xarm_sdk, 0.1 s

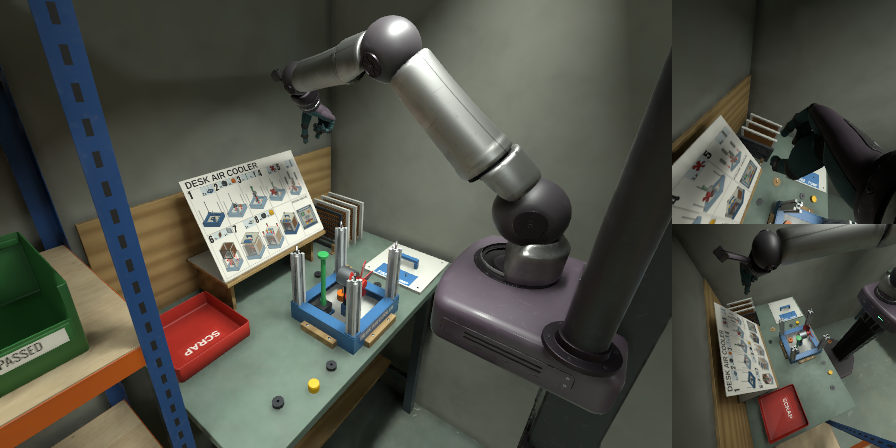R 717 -183 475, 32 -10 -94, -2 -100 9, 22, tips 15 21 124, 15 73 125, 6 43 74, -10 40 66, -21 39 60. Base. Camera -21 623 735, 55 -70 -46, -78 -63 1
arm.set_servo_cartesian([716.6, -182.8, 475.0, 174.3, -19.0, 0.6])
arm.set_gripper_position(191)
arm.move_thumb(15.5, 21.5, 124.0)
arm.move_index(15.3, 72.5, 125.5)
arm.move_middle(6.0, 43.5, 73.9)
arm.move_ring(-9.8, 40.1, 65.8)
arm.move_little(-21.4, 39.2, 59.8)
base.move(0.0, 0.0, 0.0)

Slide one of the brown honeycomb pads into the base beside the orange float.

arm.set_servo_cartesian([716.4, -182.9, 475.0, 174.4, -18.9, 0.6])
arm.set_gripper_position(188)
arm.move_thumb(15.4, 21.0, 124.0)
arm.move_index(14.9, 72.3, 125.6)
arm.move_middle(5.9, 43.4, 73.9)
arm.move_ring(-9.9, 40.4, 65.5)
arm.move_little(-21.2, 39.3, 59.9)
base.move(1.1, -56.6, 0.0)
